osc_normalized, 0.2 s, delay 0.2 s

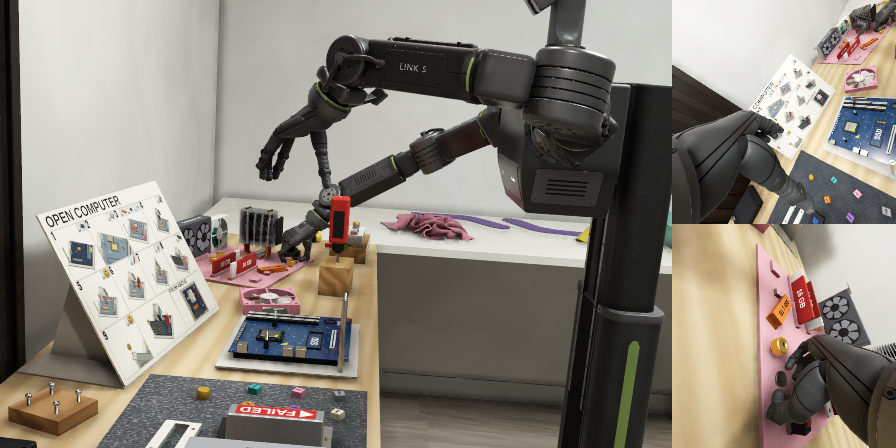R 567 -503 7, 14 -21 -97, 84 54 0, 18, tips 13 18 91, 14 60 91, 5 37 63, -8 34 56, -18 33 50. L 493 295 351, 0 0 -100, -87 50 0, 81, tips 13 10 103, 18 -89 104, 3 -90 105, -11 -90 102, -24 -88 86. Base. Camera 396 1415 513, 3 -98 -20, -100 -5 6

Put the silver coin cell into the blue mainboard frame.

[0.000, 0.000, 0.000, 0.000, 0.000, 0.000, 0.78, 0.000, 0.000, 0.000, 0.008, -0.017, -0.005, 0.000, 0.000, 0.000, 0.000, 0.000, 0.000, 0.000, 0.000, 0.000, 0.000, 0.000, 0.000, 0.000, 0.000, 0.000, -1.00, 0.000, 0.000, 0.000, 0.000, 0.000, 0.000, 0.000, 0.000, 0.000, 0.000, 0.000, 0.000, 0.000, 0.000, 0.000, 0.000, 0.000, 0.000]
